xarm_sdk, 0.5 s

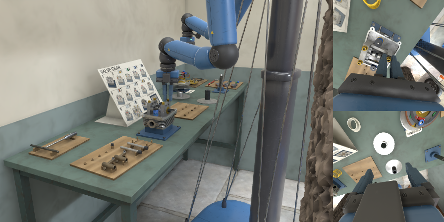R 562 -394 265, 0 0 -100, 0 -100 0, 94. L 310 144 157, 0 0 -100, -89 -46 0, 14. Base. Camera -435 1143 484, 58 -76 -30, -80 -60 0
right.set_servo_cartesian([562.2, -393.6, 264.6, 180.0, 0.0, 0.0])
right.set_gripper_position(850)
left.set_servo_cartesian([310.2, 144.2, 157.0, 180.0, 0.1, -62.4])
left.set_gripper_position(126)
base.move(0.0, 0.0, 0.0)

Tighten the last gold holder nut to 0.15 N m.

right.set_servo_cartesian([562.3, -393.5, 264.6, 180.0, 0.0, 0.0])
left.set_servo_cartesian([309.2, 144.4, 157.4, 180.0, 0.1, -62.4])
left.set_gripper_position(0)
base.move(0.0, -0.2, 0.0)
